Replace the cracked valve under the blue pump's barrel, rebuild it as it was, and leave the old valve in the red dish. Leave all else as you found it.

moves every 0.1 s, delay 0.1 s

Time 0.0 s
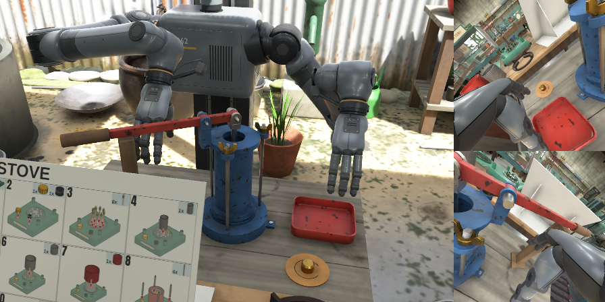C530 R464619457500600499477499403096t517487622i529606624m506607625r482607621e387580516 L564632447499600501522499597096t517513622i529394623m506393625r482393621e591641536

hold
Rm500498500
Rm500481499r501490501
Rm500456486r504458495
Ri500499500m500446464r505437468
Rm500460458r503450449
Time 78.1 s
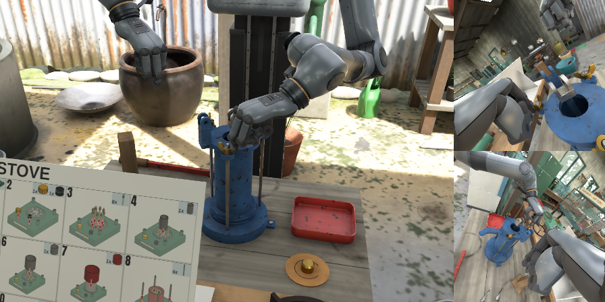C530 R461584470500600500569500427000t523544581i523547624m506544575r487540567e403495556 L509607432469595493587531539000t524456581i524446626m506456575r487460567e592588515

L496500518i499508498
L495499518i499510497
R499498504 L495499515i499509497
L498499505500501500500i499507497
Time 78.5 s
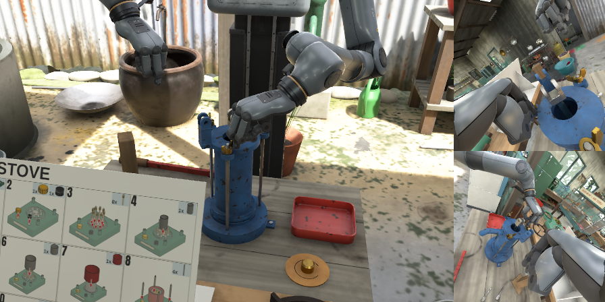C530 R461584471500600500569500427000t523544581i523547624m506544575r487540567e403495556 L508607437469595494587531539000t524456581i523454624m506456575r487460567e593589518

Li500504499
Li500499501
Li500498501
Li500497501
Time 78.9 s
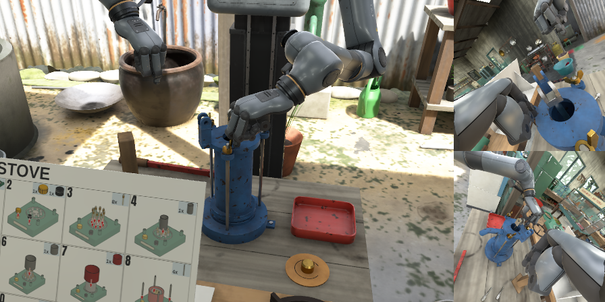C530 R461584471500600500568500427000t523544581i523547624m506544575r487540567e403495556 L508607437469595494587531538000t524457581i523455623m506456575r487460567e593589518

hold
R500500500 Li500498501
hold
L494499503
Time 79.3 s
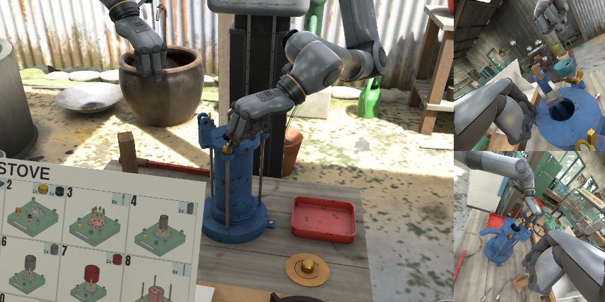C530 R461584471500600500569500427000t523544581i523547624m506544575r487540567e403495556 L508607437469595494587531538000t524457581i523454623m506456575r487460567e593589518

L487499505
L480499502
L478499496
L483499487i500497501
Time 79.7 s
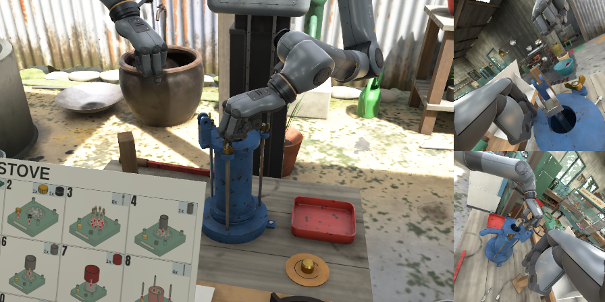C530 R461584471500600500569500427000t523544581i523547624m506544575r487540567e403495556 L502606438469595494587531538000t524456581i523456623m506456575r487460567e591590517

L491499480
L503499479
L514499482i500498501
L521500491
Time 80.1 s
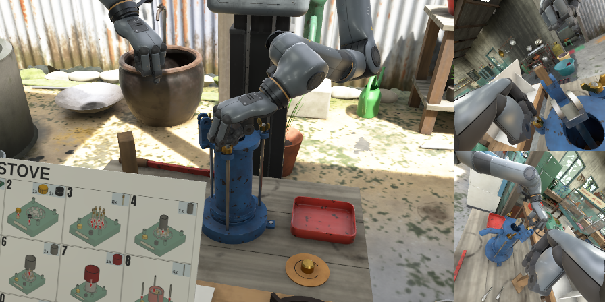C530 R460584471500600500568500427000t523544581i523547624m506544575r487540567e403495556 L500606431469595494587531538000t524456581i524452624m506456575r487460567e587587511

L523500501i500499500
L519500512i500501500e511507515
L512501519i500503499
L500501521
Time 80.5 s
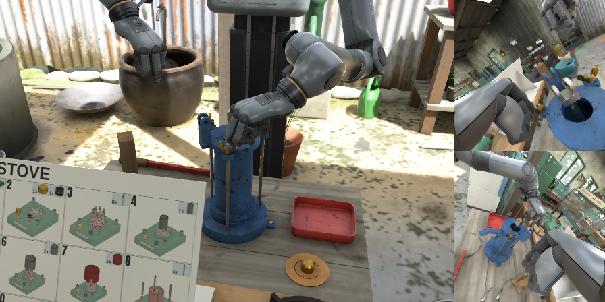C530 R461584471500600500568500427000t523544581i523547624m506544575r487540567e403495556 L508606432469595493587531538000t524456581i524447626m506456575r487460567e591587513

L487501522i499506498
L480499513i500502499
L476499502i500501500
L480500490
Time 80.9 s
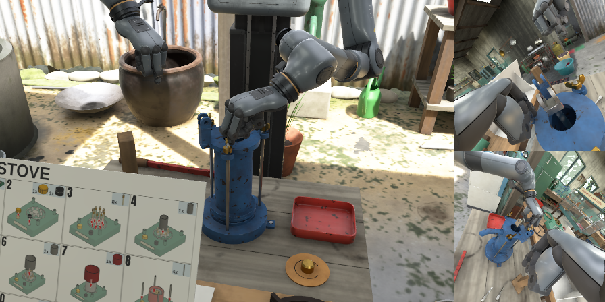C530 R461584471500600500569500427000t523544581i523547624m506544575r487540567e403495556 L504606438469595494587531538000t524456581i523456622m506456575r487460567e591590518

L487500482i500497501
L498499479i500496502
L510499480
L519500487
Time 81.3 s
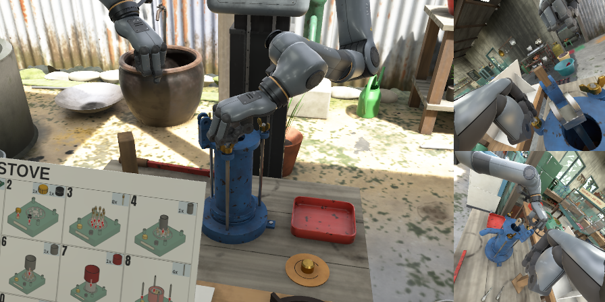C530 R460584471500600500568500427000t523544581i523547624m506544575r487540567e403495556 L500606431469595494587531538000t524456581i523453624m506456575r487460567e586587512

L523500497i500499500
L521500509i500501499
L515499517i500502499
L504499521i500504499
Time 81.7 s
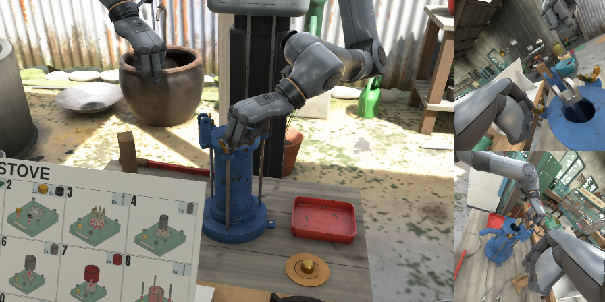C530 R461584471500600500568500427000t523544581i523547624m506544575r487540567e403495556 L508606431469595494587531538000t524456581i524447625m506456575r487460567e591587513

L491500523i500505498
L482500515i500504499
L476499505i500503499
L478499493
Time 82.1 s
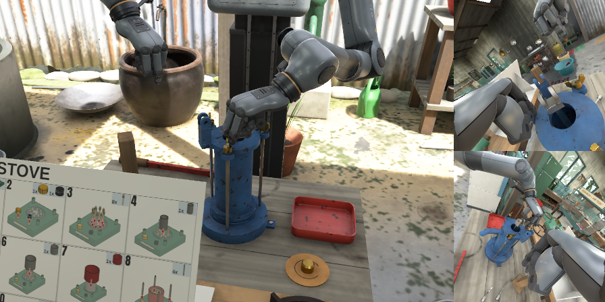C530 R461584471500600500569500427000t523544581i523547624m506544575r487540567e403495556 L504606438469595494587531538000t524456581i523455623m506456575r487460567e592590517

L483500484i500501500
L494500480
L506500479i500499500
L517499484i500498500
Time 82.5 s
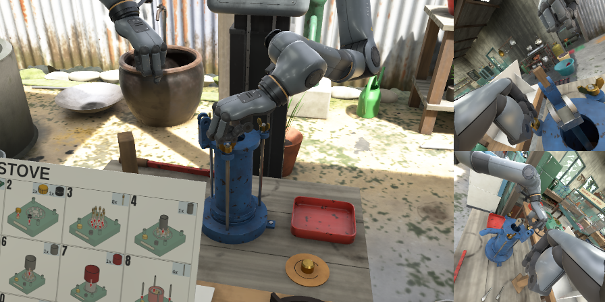C530 R460584471500600500568500427000t523544581i523547624m506544575r487540567e403495556 L499606432469595495587531538000t524456581i523456623m506456575r487460567e587587512

L523499492i500500499
L522500504i500501500e511504510
L518500515i500504499
L508500520
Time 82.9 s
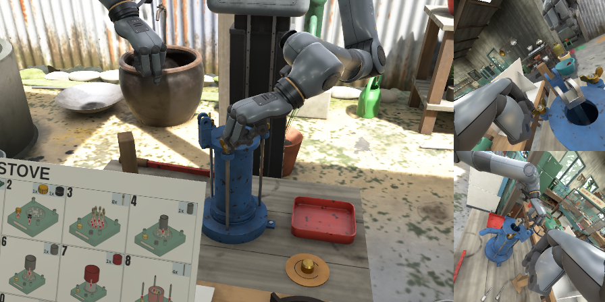C530 R461584471500600500568500427000t523544581i523547624m506544575r487540567e403495556 L507605431469595494587531538000t524456581i524449625m506456575r487460567e590587512

L496500522
L484499516i499507497
L478499508i499506497
L478499496
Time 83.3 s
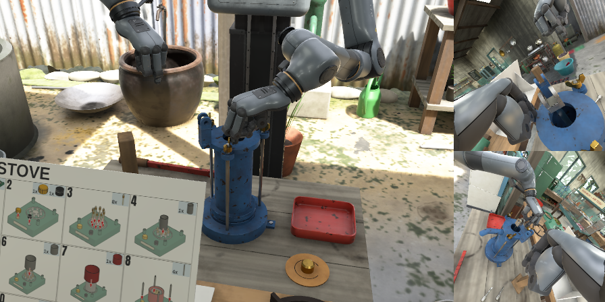C530 R461584471500600500569500427000t523544581i523547624m506544575r487540567e403495556 L505605438469595494587531538000t524456581i523458621m506456575r487460567e592590517

L481500487
L491500480
L502500478
L514501481
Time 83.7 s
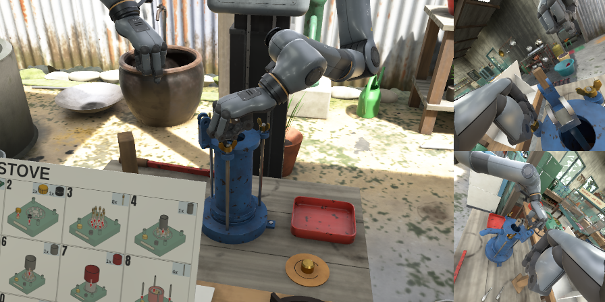C530 R461584471500600500569500427000t523544581i523547624m506544575r487540567e403495556 L499605433469595495587531538000t524456581i523463619m506456575r487460567e587588513

L522502486i500498501
L525503496
R502500499 L522502509
L512500519i500504498
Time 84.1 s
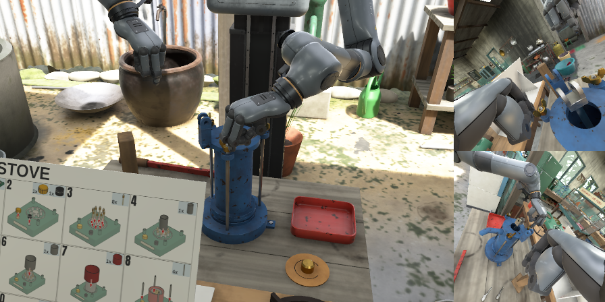C530 R460584470500600500568500427000t523544581i523547624m506544575r487540567e403495556 L506605430469595494587531538000t524456581i523456622m506456575r487460567e590587511

L500499523i500503499
L487499518i500498502
L480499509i500497502
L486497503i500498501
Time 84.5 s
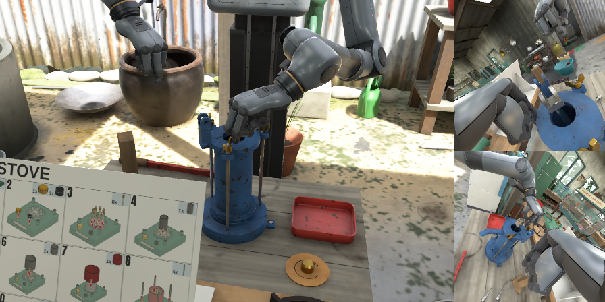C530 R461584471500600500569500427000t523544581i523547624m506544575r487540567e403495556 L505605438469595494587531538000t524456581i523455623m506456575r487460567e593589517

L498494499i500499500e495500499
hold
hold
Li500499500
